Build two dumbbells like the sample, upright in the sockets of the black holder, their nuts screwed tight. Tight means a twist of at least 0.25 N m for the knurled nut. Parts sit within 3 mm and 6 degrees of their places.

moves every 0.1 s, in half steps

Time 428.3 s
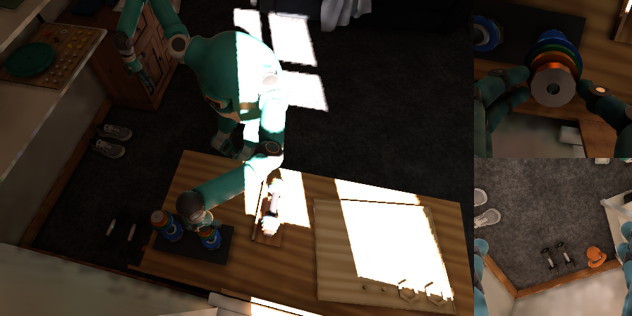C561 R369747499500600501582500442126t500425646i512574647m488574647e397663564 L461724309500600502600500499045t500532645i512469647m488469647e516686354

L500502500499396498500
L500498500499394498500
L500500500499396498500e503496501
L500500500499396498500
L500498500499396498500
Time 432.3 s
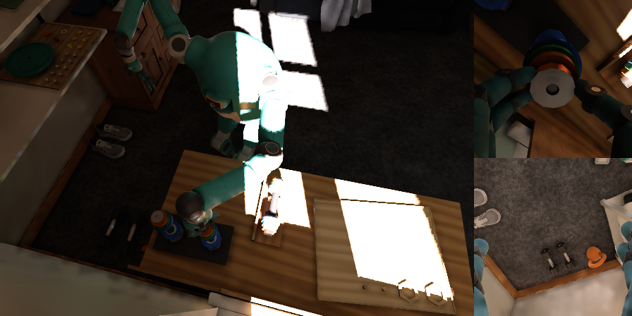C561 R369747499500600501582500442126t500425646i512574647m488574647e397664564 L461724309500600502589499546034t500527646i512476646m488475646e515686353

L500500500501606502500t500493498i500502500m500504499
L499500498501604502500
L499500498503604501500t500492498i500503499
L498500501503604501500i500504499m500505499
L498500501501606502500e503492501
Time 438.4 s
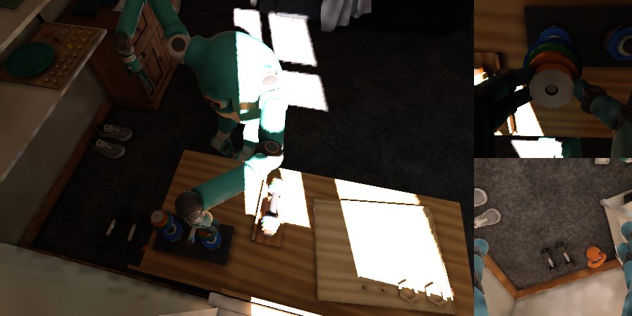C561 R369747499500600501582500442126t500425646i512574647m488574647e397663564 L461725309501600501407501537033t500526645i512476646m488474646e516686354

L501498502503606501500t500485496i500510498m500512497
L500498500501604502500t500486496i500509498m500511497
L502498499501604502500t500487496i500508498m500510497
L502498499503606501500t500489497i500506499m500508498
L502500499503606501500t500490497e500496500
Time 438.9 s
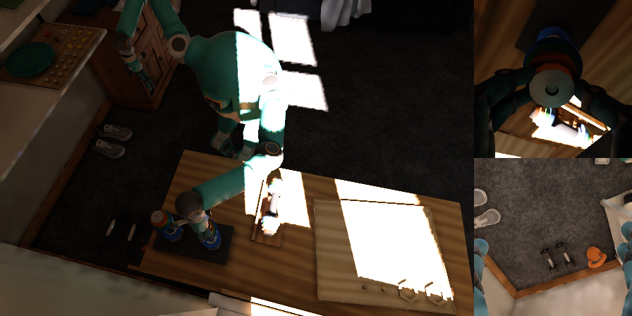C561 R369747499500600501582500442126t500425646i512574647m488574647e396663564 L461725309501600501480500598034t500526645i512476646m488475646e516687353

L500500500503606501500t500491497i500505499m500507498
L502498499503604501500t500491498i500504499m500506499
L502500499503604501500t500491498
L502500499503606501500
L502500499503606501500m500505499e503496501
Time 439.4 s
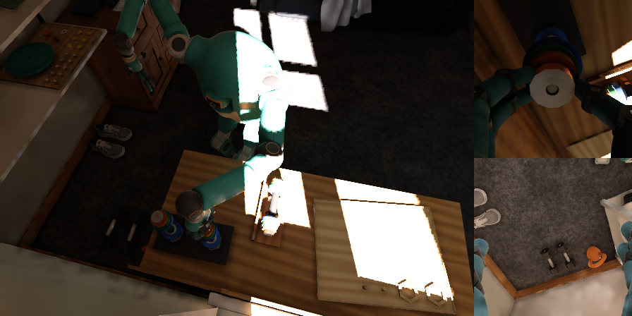C561 R369747499500600501582500442126t500425646i512574647m488574647e396663564 L461725309501600501571499570034t500527646i512476646m488475646e516687353

L500500500503604501500t500492498i500503499
L499500498503604501500t500493498
L499500498503606501500m500504499
L500500500501606502500t500494498i500503500
L500500500501606502500t500493498
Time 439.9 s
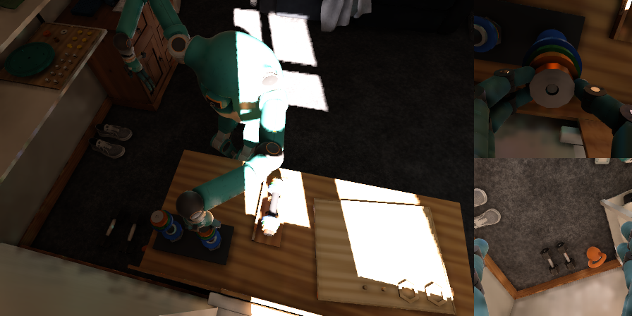C561 R369747499500600501582500442126t500425646i512574647m488574647e397663564 L461725309501600501598500479035t500527646i512475646m488474646e516687353

L500500500503604501500m500505499e498494501
L498500501503604501500t500492498i500505499m500506499
L498500501501604502500
L498500501501606502500i500504499m500505499
L498500501503606501500t500493498
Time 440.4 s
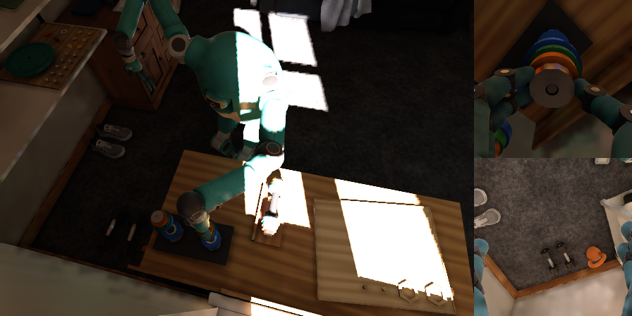C561 R369747499500600501582500442126t500425646i512574647m488574647e397664564 L461725309500600501536501407034t500527646i512475646m488474646e516687353

L498500501502606499500i500503499m500504499
L498500501501606502500t500494498e500496500
L499500503501604502500
L501498502501596502500t500493498m500505499
L500498500503562501500t500490498i500505499m500507499
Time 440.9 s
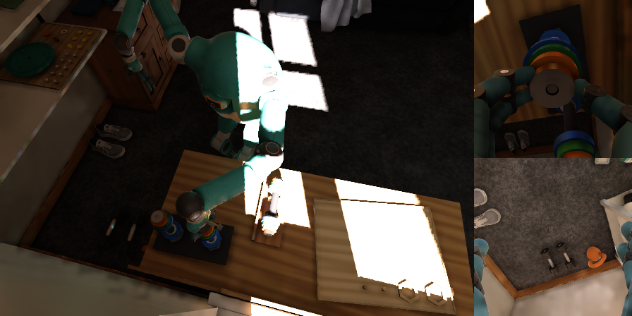C561 R369747499500600501582500442126t500425646i512574647m488574647e397664564 L461725309501600501444502417035t500527645i512475646m488474646e516687353

Lt500488497i500507498m500508498
hold
Lt500490497i500506498m500507498
Lt500493498i500504499m500505499
L501500502500498500500t500498500i500501500m500502500
L501500502499492498500t500501500i500499500m500499500
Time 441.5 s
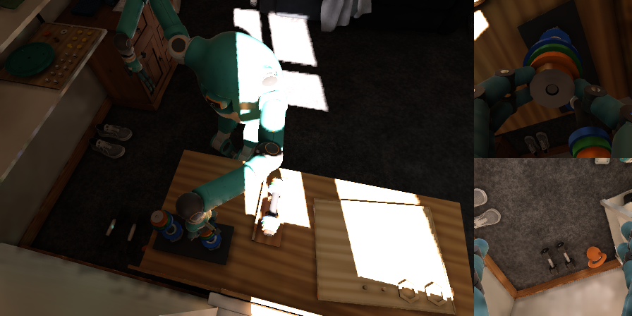C561 R369747499500600501582500442126t500425646i512574647m488574647e397664564 L461725309501600502437502423035t500527646i512475646m488474647e515687353

L501500502499482498500t500502500i500498500m500498500
L498500501499468498500t500503500i500496500m500496500
L500500500499438498500t500503500i500496500m500496500e501494502
L500500500497410499500
L500500500497398499500i500498500
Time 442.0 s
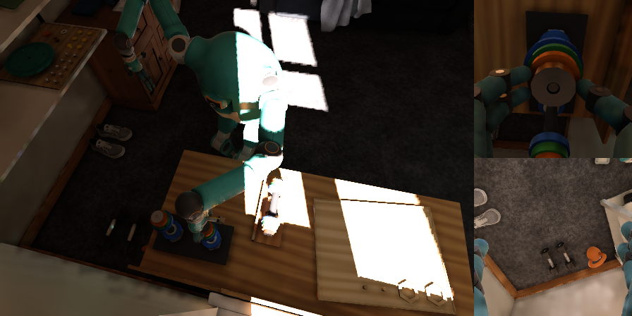C561 R369747499500600501582500442126t500425646i512574647m488574647e397664564 L461725309501600501487502401044t500531646i512471646m488470647e515686353

L502502499499394498500
L500500500499396498500i500499500
L500498500499396496500i500499500e496494501
L500500500499396496500
L500500500499396498500
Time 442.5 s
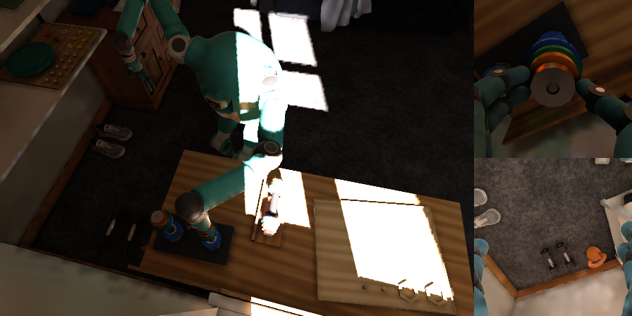C561 R369747499500600501582500442126t500425646i512574647m488574647e397664564 L461725309502600502576500435045t500532646i512470646m488469647e515686354

L500502500499394498500
L500500500499394498500
L500500500499396498500e503496501
L500500500499396496500
L500498500499396496500
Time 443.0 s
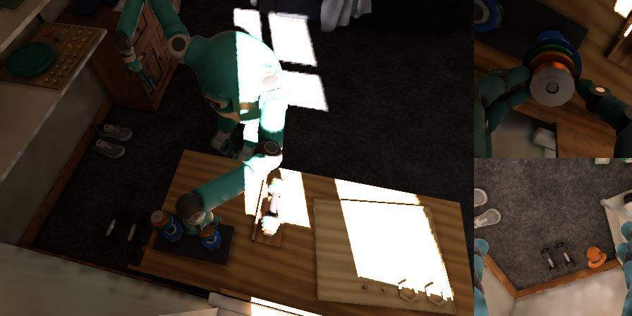C561 R369747500500600501582500442126t500425646i512574647m488574647e397663564 L461725309501600503596498528045t500532646i512470646m488469647e515686354

L500502500499394498500
L500500500497394499500
L500500500499396496500e505496502
L500500500499396496500
L500498500499394498500
